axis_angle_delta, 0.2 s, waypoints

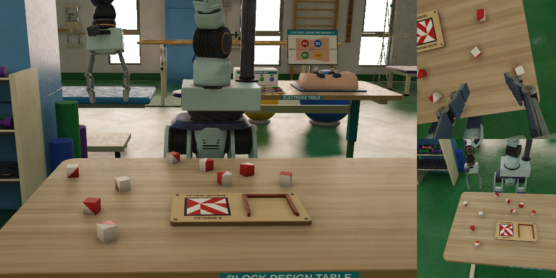R 349 -300 238, 22 5 -97, 7 -100 -4, 77. Base. Camera 1600 -66 446, -97 3 -26, 3 100 1

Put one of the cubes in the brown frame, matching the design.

position: -0.8 -3.6 -4.9; rotation: 0.06 -0.98 0.20 10.0; gripper: 5.6
base: 0.0 0.0 0.0
